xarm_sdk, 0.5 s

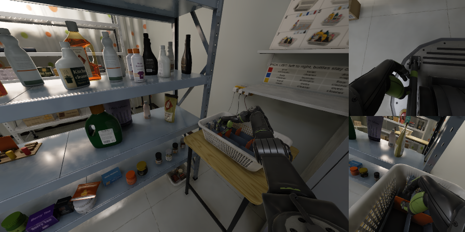R 505 -615 833, 8 38 -92, 99 9 13, 17, tips 15 31 124, 23 62 125, 6 63 125, -10 40 65, -21 39 59. L 61 179 320, -30 -48 -82, -74 -43 52, 17, tips 15 -30 124, 23 -62 125, 6 -63 125, -10 -41 66, -21 -39 60. Base. Head -29 29. Camera 99 -46 1287, 77 -42 -48, -48 -88 0
right.set_servo_cartesian([504.8, -614.7, 833.4, 172.1, -21.6, 98.3])
right.set_gripper_position(147)
right.move_thumb(14.8, 31.0, 124.1)
right.move_index(23.2, 62.5, 125.3)
right.move_middle(6.1, 62.7, 124.7)
right.move_ring(-9.7, 40.0, 64.8)
right.move_little(-21.0, 38.8, 58.6)
left.set_servo_cartesian([60.7, 179.2, 319.8, 147.7, -12.8, -51.5])
left.set_gripper_position(154)
left.move_thumb(15.0, -30.4, 124.1)
left.move_index(23.4, -62.4, 125.5)
left.move_middle(5.8, -63.1, 125.2)
left.move_ring(-9.7, -40.7, 66.2)
left.move_little(-21.0, -38.7, 59.9)
base.move(0.0, 0.0, 0.0)
head.move(-28.6, 28.5)

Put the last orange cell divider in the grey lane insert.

right.set_servo_cartesian([478.3, -585.9, 908.0, 170.3, -21.9, 98.5])
right.set_gripper_position(151)
right.move_thumb(14.7, 31.4, 124.3)
right.move_index(23.2, 62.4, 125.3)
right.move_middle(6.9, 63.5, 124.7)
right.move_ring(-9.7, 39.8, 66.1)
right.move_little(-21.1, 38.8, 59.6)
left.set_servo_cartesian([60.8, 179.4, 319.6, 147.7, -12.8, -51.5])
left.set_gripper_position(153)
left.move_thumb(15.0, -30.5, 124.1)
left.move_index(23.4, -63.0, 125.5)
left.move_middle(5.8, -63.5, 125.3)
left.move_ring(-9.7, -40.7, 65.8)
left.move_little(-20.8, -38.6, 59.9)
base.move(-0.2, -0.1, 0.0)
